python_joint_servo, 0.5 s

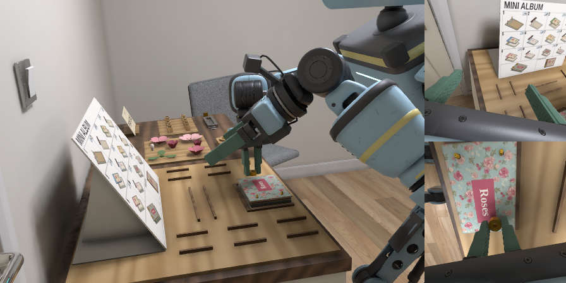R joints 102 22 -77 104 -103 101 -25, 457 -58 65, -1 -1 -100, 97 25 -1, 21. L joints 70 57 -15 123 -119 79 22, 557 310 257, 77 -27 -58, -34 -94 -1, 110. Torso joints 396. Base. Camera 604 1015 482, -4 -96 -29, -100 6 -7
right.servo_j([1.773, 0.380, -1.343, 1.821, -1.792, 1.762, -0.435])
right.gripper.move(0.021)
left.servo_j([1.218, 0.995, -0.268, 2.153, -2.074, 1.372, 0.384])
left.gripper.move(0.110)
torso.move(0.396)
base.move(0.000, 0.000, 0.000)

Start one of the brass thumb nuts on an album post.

right.servo_j([1.799, 0.138, -1.377, 1.584, -1.817, 1.733, -0.526])
right.gripper.move(0.000)
